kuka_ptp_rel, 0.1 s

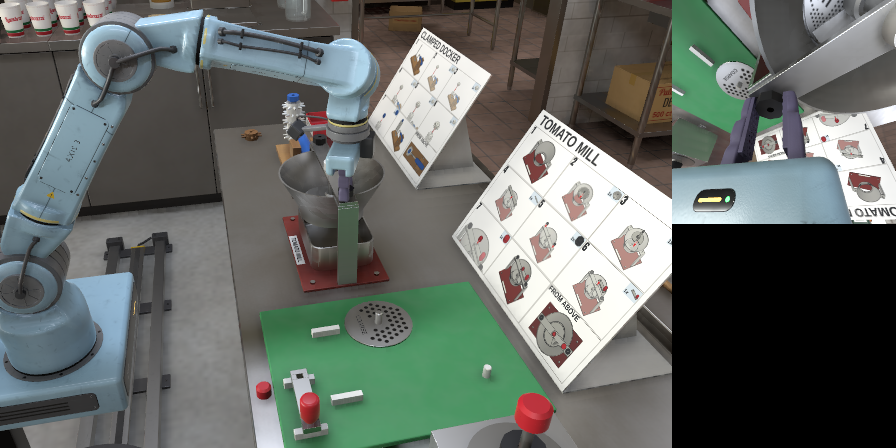R joints -1 26 -7 78 -24 91 -10, 595 -35 193, 0 0 -100, 40 92 0, 25. Torso joints 444. Base. Camera 381 -883 660, 19 83 -53, 98 -22 0

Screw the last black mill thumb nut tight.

PTP_REL {A1 -1.38, A2 0.53, A3 -2.61, A4 -0.62, A5 1.09, A6 0.48, A7 10.65}
GRIP(15.6)
